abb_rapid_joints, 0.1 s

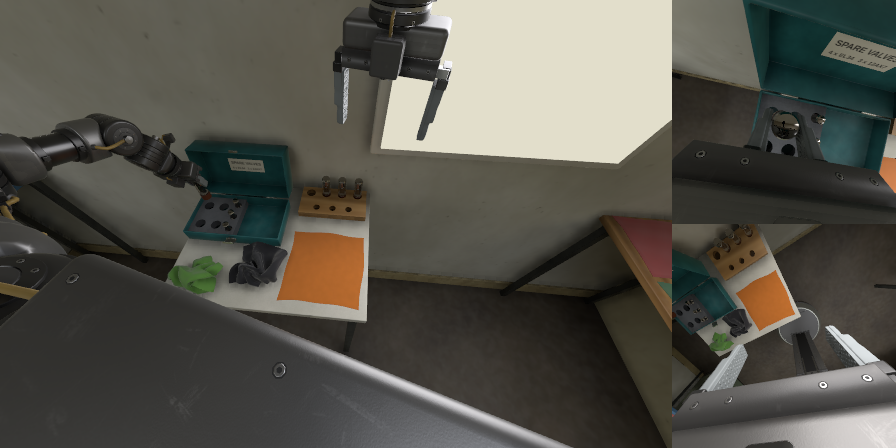R joints 152 -15 -130 85 -27 62 -154, 450 75 534, 0 0 -100, 0 -100 0, 110. L joints 64 79 -83 84 -47 -11 106, 503 648 160, 41 10 -91, 25 -97 0, 31. Torso joints 876. Base. Head 20 55. Camera 118 25 741, 54 20 -82, 34 -94 0
T_ROB_R: MoveAbsJ [151.6,-15.3,-130.1,85.4,-27.3,62.2,-154.0], vmax, fine, tool0;
T_ROB_R: g_MoveTo 110.0;
T_ROB_L: MoveAbsJ [63.8,78.5,-83.1,84.3,-46.8,-10.7,106.3], vmax, fine, tool0;
T_ROB_L: g_MoveTo 31.4;
Set_torso [875.8];
Set_base [0.0,0.0,0.0];
Set_head [19.9,55.0];

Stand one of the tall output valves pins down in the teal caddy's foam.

T_ROB_L: MoveAbsJ [62.2,77.8,-83.7,81.7,-44.3,-9.5,104.8], vmax, fine, tool0;
T_ROB_L: g_MoveTo 28.9;
Set_base [-0.2,0.0,0.0];
Set_head [20.1,54.9];
